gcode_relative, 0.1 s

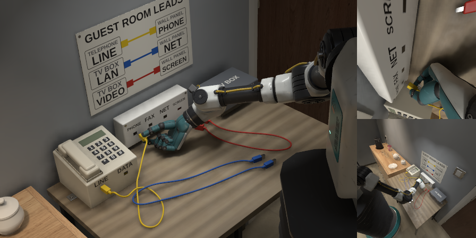R 492 -526 52, 95 30 5, 9 -10 -99, 1, tips 18 35 124, 16 58 125, 7 45 62, -11 43 56, -22 42 51. Base. Camera 289 830 1070, 6 -82 -57, -100 -3 -7

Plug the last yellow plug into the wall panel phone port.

G91 G1 X0.0 Y0.0 Z0.0 A0.0 B0.0 C0.0 S0.0
